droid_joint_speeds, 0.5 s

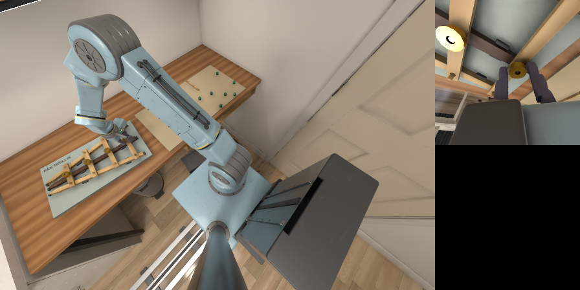R joints -11 43 21 104 -35 43 -2, 521 222 934, 0 0 -100, 60 -80 -1, 31. Torso joints 580. Base. Camera -17 140 1546, 30 -32 -90, -72 -69 0

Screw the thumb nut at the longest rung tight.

[0.34, 0.08, 0.43, 0.08, -0.51, 0.13, -1.82, 0.57, 0.000, 0.000, 0.000, 0.000]
